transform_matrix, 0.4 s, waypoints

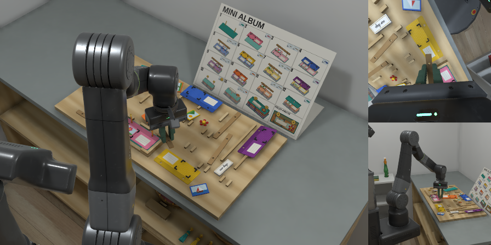R 452 24 96, -1 -1 -100, -68 73 0, 14. Camera -380 -340 1145, 63 24 -74, 35 -94 0
matrix: -0.732 -0.682 -0.010 0.452 -0.682 0.732 -0.006 0.024 0.011 0.002 -1.000 0.096; gripper: 0.014

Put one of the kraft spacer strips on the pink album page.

matrix: -0.357 -0.934 -0.008 0.491 -0.934 0.357 0.001 0.098 0.002 0.008 -1.000 0.094; gripper: 0.008
